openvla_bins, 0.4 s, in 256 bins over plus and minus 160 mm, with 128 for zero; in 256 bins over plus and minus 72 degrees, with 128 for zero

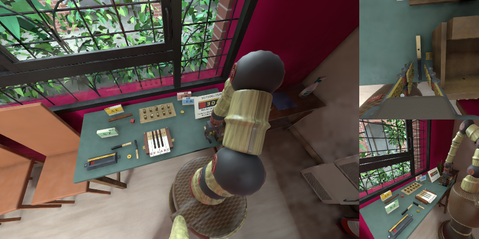R 219 117 949, 0 54 84, 97 -19 12, 32. Base. Camera 905, 0 -54 -84

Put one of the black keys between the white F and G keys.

128 131 134 128 128 128 61 128 128 128
